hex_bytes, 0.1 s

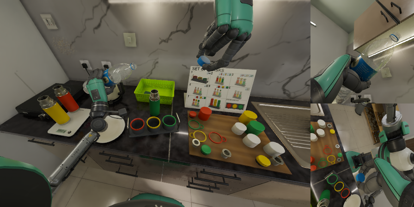R 127 94 271, -28 91 32, 33 40 -86, 23, tips 15 27 124, 23 65 125, 6 66 125, -10 43 56, -22 42 51. L -214 230 436, 7 6 100, 30 95 -8, 44, tips 21 -18 123, 19 -80 125, 3 -74 128, -12 -77 121, -28 -80 109. Base. Head 10 40. Camera 552, 0 67 74, 100 1 0

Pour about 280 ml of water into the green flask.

800800800800800800E9B80080080080080080080080080080080080080080080081E86D7EC81D735849B1A800800800800800800800800800800800800800800800800800800800800
